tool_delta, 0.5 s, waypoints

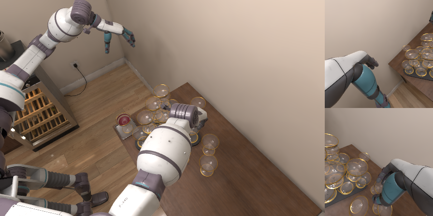R 45 865 486, -14 99 -8, 71 15 69, 42, tips 21 26 153, 30 87 155, 6 89 154. L -306 717 926, 0 100 0, -96 0 -29, 119, tips 21 13 152, 30 -130 154, 6 -130 154. Camera 1123, -9 81 58, 99 11 0

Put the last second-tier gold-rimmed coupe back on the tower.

R384524553512502529493t500506499i500496499m501497500 L500500500
